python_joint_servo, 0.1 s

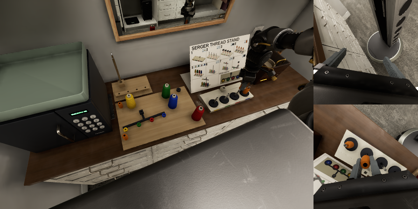R joints 94 69 -126 70 -67 5 49, 398 -689 1026, -12 -12 -98, -69 72 0, 24. L joints -32 38 -7 125 -73 -20 134, 123 201 909, -9 -66 -75, -57 65 -51, 110. Torso joints 938. Base. Head -22 57. Camera 115 -26 1620, 50 -20 -84, -37 -93 0
right.servo_j([1.636, 1.203, -2.200, 1.214, -1.171, 0.095, 0.850])
right.gripper.move(0.024)
left.servo_j([-0.552, 0.669, -0.120, 2.174, -1.266, -0.351, 2.340])
left.gripper.move(0.110)
torso.move(0.938)
base.move(0.000, 0.000, 0.000)
head.move(-0.383, 0.997)

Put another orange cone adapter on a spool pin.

right.servo_j([1.627, 1.200, -2.200, 1.212, -1.163, 0.096, 0.853])
right.gripper.move(0.000)
head.move(-0.381, 0.997)
